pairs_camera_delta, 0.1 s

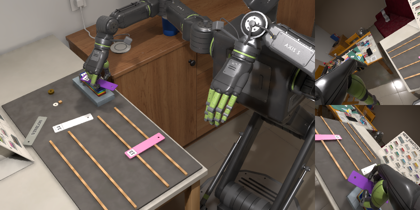R -211 -78 1648, 6 75 66, -51 59 -63, 19, tips 17 23 107, 18 69 108, 6 45 63, -10 43 56, -22 42 51. L 170 3 1136, 6 75 65, 67 -51 53, 96, tips 15 12 123, 21 -106 124, 4 -106 125, -13 -107 122, -28 -104 102. Base. Camera 1945, -6 -75 -65

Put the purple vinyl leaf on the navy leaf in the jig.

R: position x=-19 y=-17 z=+21 rotation rx=+0.9 ry=+6.6 rz=+6.3 grip=-15 thumb thumb_x=+0 thumb_y=+6 thumb_z=-2 index index_x=+1 index_y=-8 index_z=-3 middle middle_x=+0 middle_y=+0 middle_z=+0 ring ring_x=+0 ring_y=+0 ring_z=+0 little little_x=+1 little_y=+0 little_z=+0 | L: position x=+0 y=+0 z=+0 | base forward=+0 left=+0 turn_left=+0.0
